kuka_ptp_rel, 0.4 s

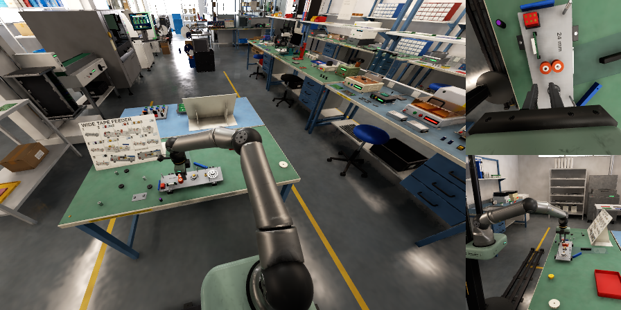R joints 6 67 59 79 -59 66 -26, 595 276 884, 0 1 -100, 100 -6 0, 22. Torso joints 550. Base. Camera 13 132 1565, 70 -16 -70, -22 -98 0

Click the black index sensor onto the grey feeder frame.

PTP_REL {A1 -9.36, A2 -1.05, A3 -1.85, A4 -1.18, A5 2.08, A6 -0.48, A7 13.24}
GRIP(29.9)
